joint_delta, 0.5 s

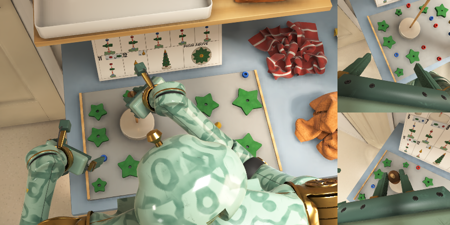R joints 30 -6 -41 102 42 -102 37, 476 85 222, 48 43 -77, 66 -75 0, 28. L joints -8 28 1 137 73 -109 24, 352 244 174, 41 -28 -87, -57 -82 -1, 110. Torso joints 392. Base. Camera -66 71 1333, 39 -6 -92, -15 -99 0

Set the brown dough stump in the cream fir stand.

R458554441361391773414499
